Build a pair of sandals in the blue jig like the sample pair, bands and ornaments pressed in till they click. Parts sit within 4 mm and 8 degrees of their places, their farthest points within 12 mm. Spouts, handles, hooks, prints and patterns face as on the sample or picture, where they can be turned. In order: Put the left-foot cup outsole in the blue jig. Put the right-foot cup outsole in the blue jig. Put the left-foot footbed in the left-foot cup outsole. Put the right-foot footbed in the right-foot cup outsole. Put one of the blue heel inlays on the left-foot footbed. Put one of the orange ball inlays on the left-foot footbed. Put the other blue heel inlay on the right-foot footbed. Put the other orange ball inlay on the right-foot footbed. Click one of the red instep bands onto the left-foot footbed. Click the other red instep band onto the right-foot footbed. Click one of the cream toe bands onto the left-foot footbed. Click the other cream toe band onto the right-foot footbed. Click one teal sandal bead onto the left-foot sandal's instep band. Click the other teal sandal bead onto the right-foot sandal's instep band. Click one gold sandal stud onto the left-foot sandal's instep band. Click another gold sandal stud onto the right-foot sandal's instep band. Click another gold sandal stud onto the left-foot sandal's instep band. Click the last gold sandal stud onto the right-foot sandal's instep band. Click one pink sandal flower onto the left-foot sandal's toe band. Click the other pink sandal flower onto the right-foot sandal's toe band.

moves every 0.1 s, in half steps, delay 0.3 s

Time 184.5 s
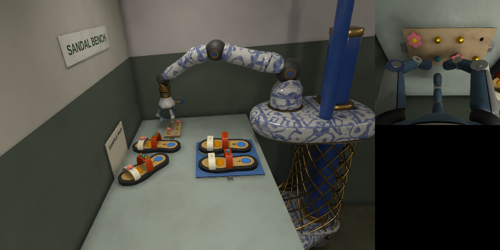C526 R462643570500600500446499416025t500479632i517510632m483510632e531546545

Rt500501499i498499499m502499499
Rt500503498i495497497m505497497
Rt500500501i499500500m501500500
Rt500502500i498499499m502499499
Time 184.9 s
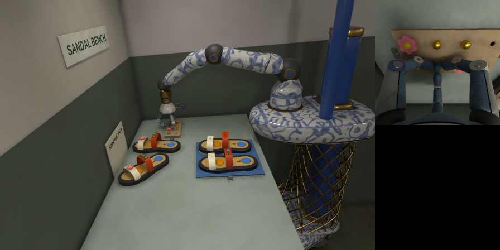C526 R462651570499600499446499416021t500482632i516509632m484509632e530551545

Rt500503501i498499502m502499502
Rt500504501
Rt500504501i498498502m503498502
Rt500499500i501500500m504498500
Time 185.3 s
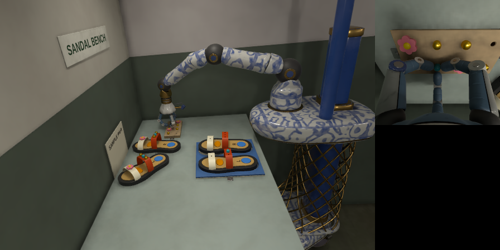C526 R462652570499600500446499416016t500484632i513508631m487508631e530551545

Ri501500500m504497500
Rt500502499i498499499m501499499
Rt500505498i494497497m503498497
Rt500506497i493496496m504498496
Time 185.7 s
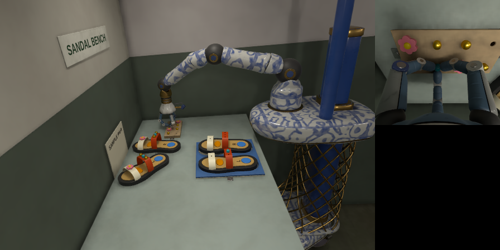C526 R462651570499600500446499416011t500486633i512507633m490506633e530551545

hold
Rt500504498
hold
hold
